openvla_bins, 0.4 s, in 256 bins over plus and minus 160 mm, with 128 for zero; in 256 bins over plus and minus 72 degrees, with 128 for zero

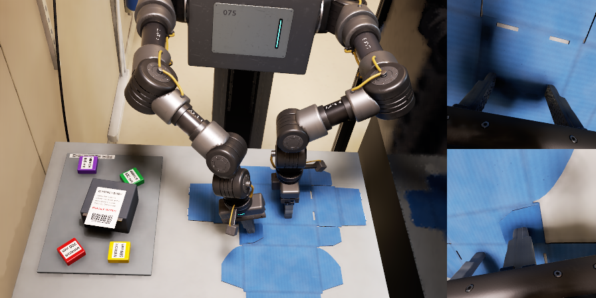R 71 209 1364, 25 63 74, -97 16 19, 0. L 176 146 1431, 5 65 76, 0 76 -65, 76. Base. Camera 1191, 5 -64 -76

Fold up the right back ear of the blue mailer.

121 100 105 128 123 132 0 128 128 128 128 128 128 176 128 128 128
